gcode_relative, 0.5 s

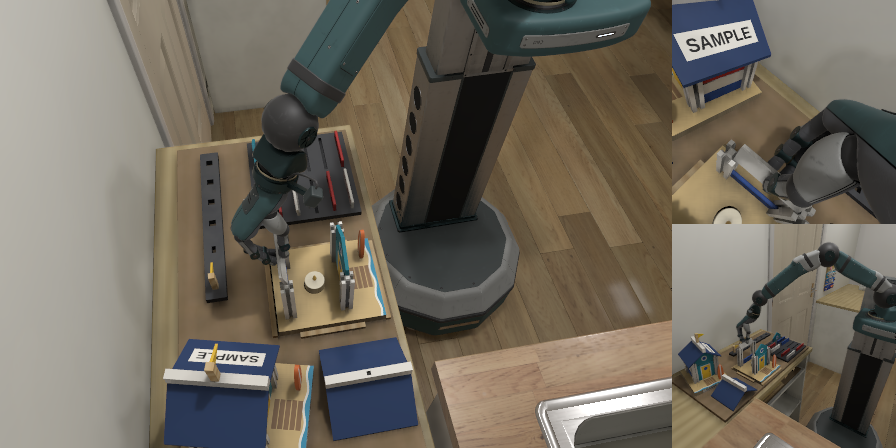R 432 -552 1018, 18 30 -94, 10 -95 -28, 3, tips 15 37 125, 21 56 125, 4 54 126. Base. Camera 866 -542 1741, -54 11 -83, 19 98 1

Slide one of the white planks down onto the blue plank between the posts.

G91 G1 X0.4 Y0.8 Z-1.0 A0.0 B0.0 C0.0 S0.0
